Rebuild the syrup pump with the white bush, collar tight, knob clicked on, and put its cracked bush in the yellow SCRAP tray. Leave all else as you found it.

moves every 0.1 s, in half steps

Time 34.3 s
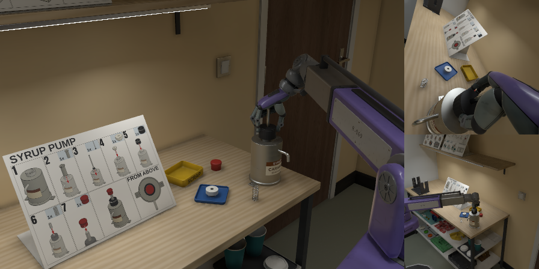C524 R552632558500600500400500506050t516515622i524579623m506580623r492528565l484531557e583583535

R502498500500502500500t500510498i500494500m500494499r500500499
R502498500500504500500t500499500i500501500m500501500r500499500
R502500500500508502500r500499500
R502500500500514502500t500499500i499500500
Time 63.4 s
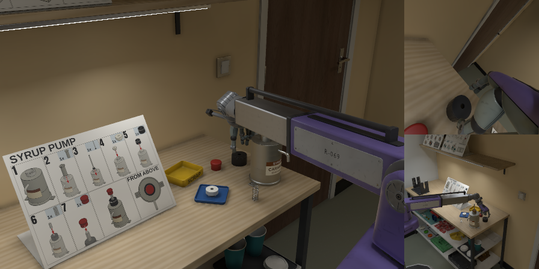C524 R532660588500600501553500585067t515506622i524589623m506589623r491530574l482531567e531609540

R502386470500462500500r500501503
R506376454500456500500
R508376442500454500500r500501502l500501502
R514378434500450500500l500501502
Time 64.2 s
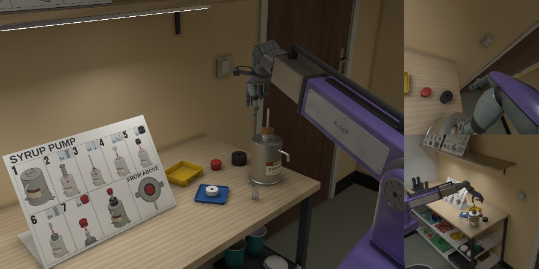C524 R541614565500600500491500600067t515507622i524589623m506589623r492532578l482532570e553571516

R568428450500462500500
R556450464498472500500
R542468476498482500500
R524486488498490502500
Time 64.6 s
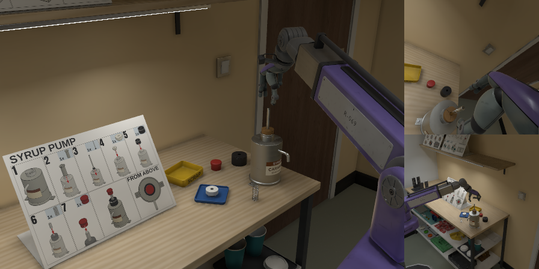C524 R552605559500600501473499596067t515507622i524589623m506589623r492532578l482532570e568562509

hold
R502498500498500500500
hold
hold
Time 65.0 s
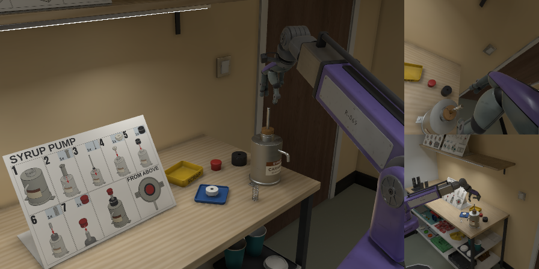C524 R552605559500600500473500596067t515507622i524589623m506589623r492532578l482532570e569561509

R500520500t500503500i500499500m500496500
R502542498t500506500i500495500m500495500
R502562498t500504500i500492500m500495500
R502570498t500503500i500496500m500495500
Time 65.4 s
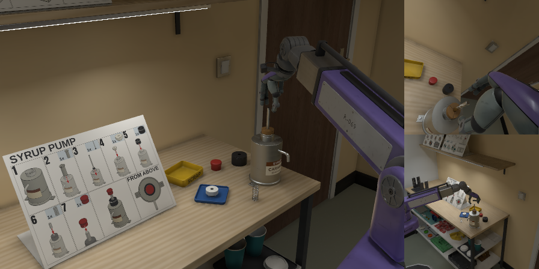C524 R552614559500600500473500596057t515511622i524583623m506584623r492532578l482532570e569567509

R500574500i500496500m500495500
R500572500t500502500i500497500m500496500
R502564498t500502500
R502554498t500503500
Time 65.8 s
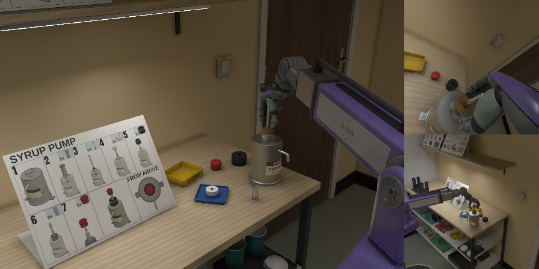C524 R552628559500600500473500596051t515514622i524579623m506580623r492532578l482532570e569579509

R502542498i500498500m500498500r500500499
R500528500t500508499i499495500m500495499r500499497l501500498
R500514498t500501500i499500500m501500500r499500500l501500501
Ri500501500m500501500
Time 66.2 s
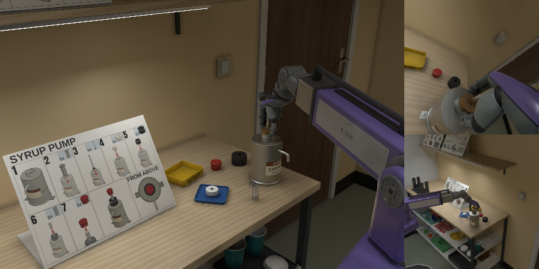C524 R552633559500600500473500596044t515518622i523577623m507577622r491531578l482532570e570585509

Rr500500501
Rm500501500
Ri500501500
Rt500503500i500496500m500497500
Rt500505500i500495500m500495500
Ri500495500
Rt500504500i500494500m500496500
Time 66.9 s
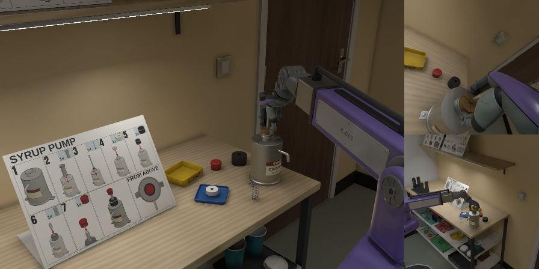C524 R552633558500600500473500596039t515520622i524574623m506575623r491531579l482532571e570584509

Rt500503500i500494500m500496500
Rt500503500i500496500m500496500
Rt500499500i500500499m500495500
Rt500505499i499496499m500499499r500500499l500501500
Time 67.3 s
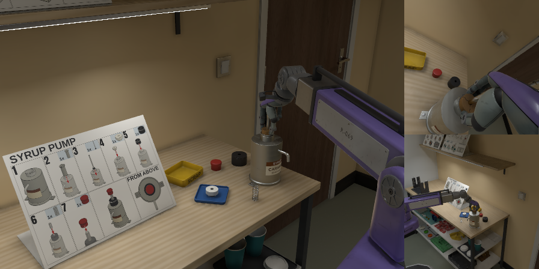C524 R552633559500600500473500596036t515521622i524571623m506572623r491531579l482532571e570584509

Rt501512497i499492499m500496498r500499496l501500498
Rt501517496i499490499m500494498l502499496
R502488500r500499496
R502468500500498500500t502516496i499490498m499493498r500499496l502499496
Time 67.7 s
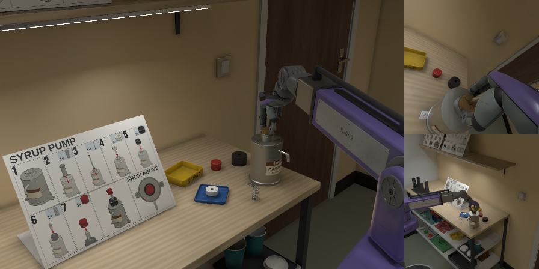C524 R552632559500600500473500596033t515522622i524570623m507571623r492531576l483531567e570584509

R500444500500496500500t502516496i499489498m499492498r500499496l501499496
R500430498500494500500t502517496r500499496l501499496
R500422498500494500500t502517495r500499496l501499496
R502422498500494500500t502519495i498489498r500499496l501500497
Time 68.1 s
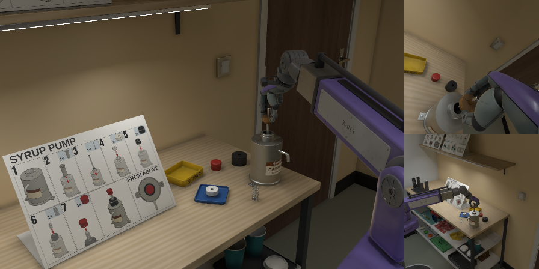C524 R552620558500600500470500595032t515522622i524569623m506570622r492529571l483530562e570574509

R500420500500494500500r500499496l501500497
R500422500500494500500r500499496
R494434500500494500500
R486456500500494500500t503518495r500500496l500501499
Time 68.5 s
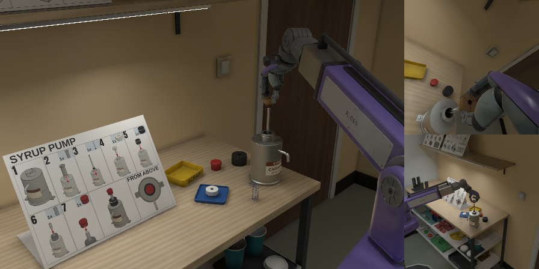C524 R552605559500600500466500594032t515523622i524570623m506570623r492528568l484530559e571561510

R470484502500492500500
R450514504500492500500
R426538506500492500500i498488498r500500497l500501499
R402554505500492502500
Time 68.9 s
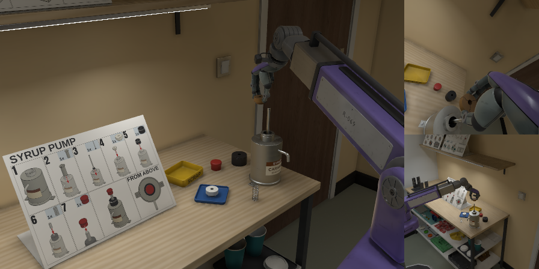C524 R542606559501600500461500592032t515523622i524570623m506570623r492528565l483531557e563562512

R388564507500490502500
R380568507500492502500
R380570507500492500500
R378570507500490500500
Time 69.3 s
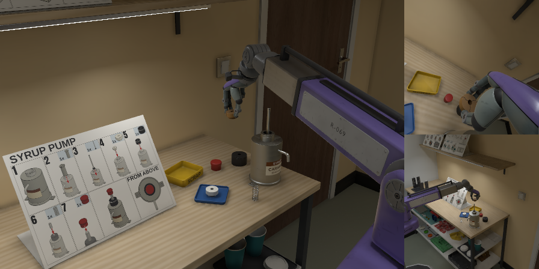C524 R519619561501600499456501590032t515523622i524570623m506570623r492528564l483531556e545573515

R378570507502488502500
R380570509502490502500
R382570507502490502500
R384572507500490502500
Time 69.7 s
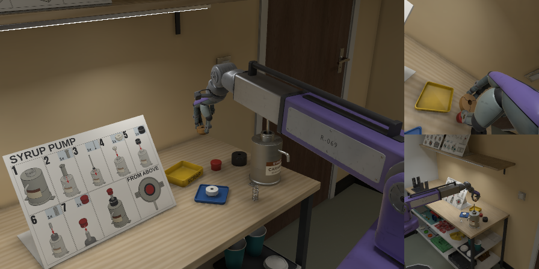C524 R495634563501600500449501586032t515523622i524570623m506570623r492528564l483531556e525585519

R402578505500488502500
R430584506500490502500
R462582504502492502500
R486564500502494502500
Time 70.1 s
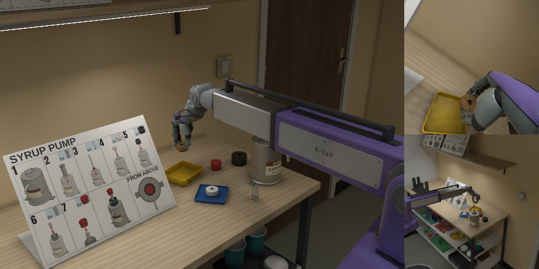C524 R480648564501600499444501583032t515523622i524570623m506570623r492528564l483531556e512599522

R500540498
hold
R502504500
hold
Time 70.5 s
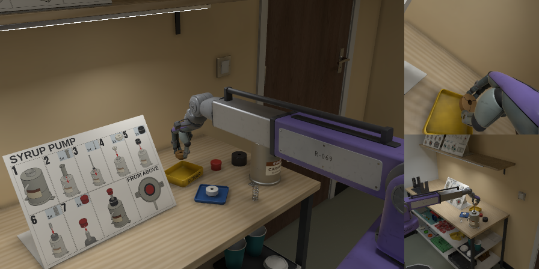C524 R479656564500600500442500582032t515523622i524570623m506570623r492528564l483531556e513604522

hold
hold
hold
R504496500
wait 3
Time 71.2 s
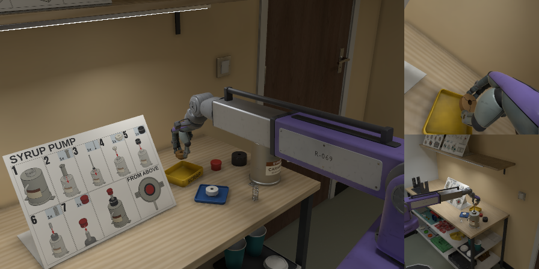C524 R479656564500600500442500582032t515523622i524570623m506570623r492528564l483531556e513604523

R504518498
R504540496
R504556498
R504558498
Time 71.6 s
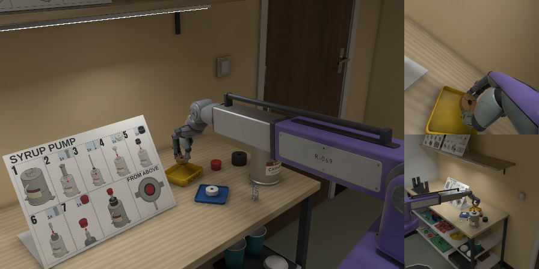C524 R479662564500600500442500582032t515523622i524570623m506570623r492528564l483531556e513609522

R504552498t501518495m501493498
R502540498
R502528498
R502520498
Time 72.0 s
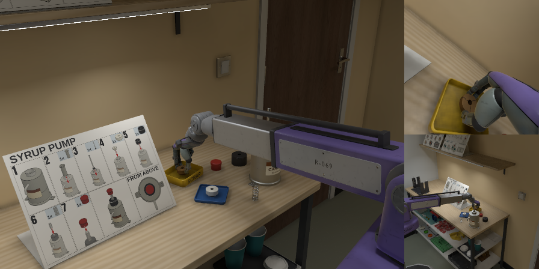C524 R480672564500600500442500582032t514523622i524569623m506570623r492528564l483531556e513617522

R502510498
hold
hold
R502498500500498500500t502514496i499491498m500495498
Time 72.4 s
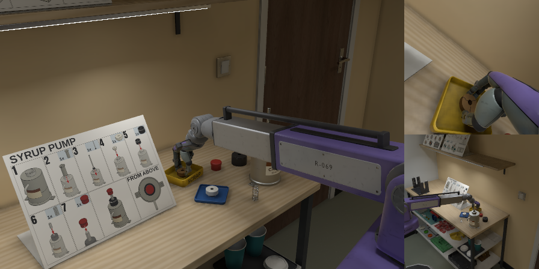C524 R480673563500600500442500581032t514523622i524569623m507570623r492528564l483531556e513619522

Rt501505499i500497499m500498499
R502498500500496500500t500499500i500501500m500501500r500500501
Rr501500500
R502496500500496500500t500499500i499501500m500501500r500500499
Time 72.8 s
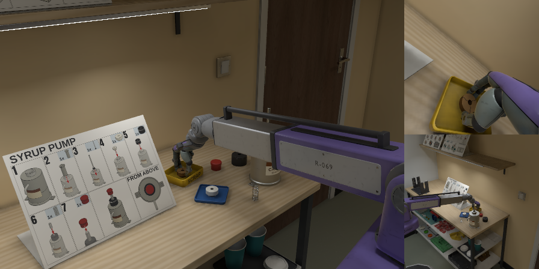C524 R480673564500600500440500580036t514521622i524571623m506572623r493528565l483531556e513619523

R502494498m500501500r500500499
R502478498t500497500i500503500m500503500
R502460498t500494500i500507500m500506500r499500503l500499504
R504438496t501494500i500508500m500506500r499499505l499500505
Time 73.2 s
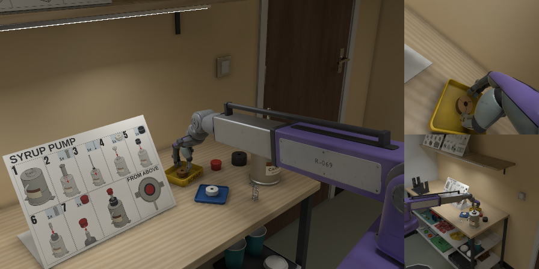C524 R480668563500600500439500580044t514517622i524576623m507576623r492528566l483531558e514616523

R508428490t501497500r499502509l499500509
R522424472500502500500t501500500i500502500r500501506l500500505
R538432450l501500506
R558450422500502500500r500501503l501500505
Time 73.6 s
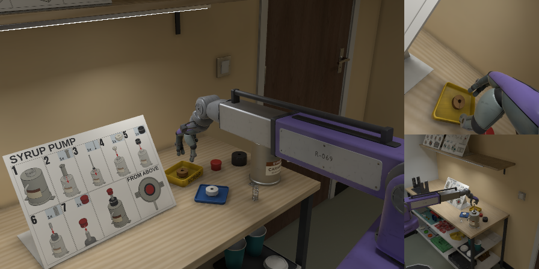C524 R485654557500600500440500580048t515516622i524580623m507579623r492529574l483531566e517604518

R575468404500502500500r499502504l500502506
R581482396498504500500r499501502
R577490400r500501502l500501502
R562510418498502500500l500501501
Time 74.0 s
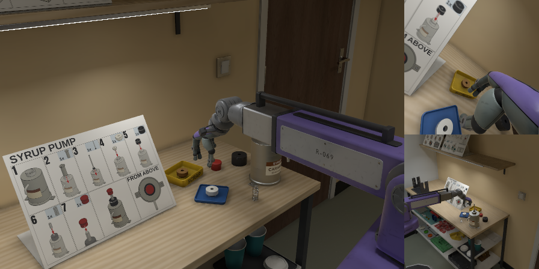C524 R500651537500600500442499581048t515516622i524579623m507579623r491531578l482532570e531600498

R546532440
R526544466
R510542486l500500501
R504528496500502500500
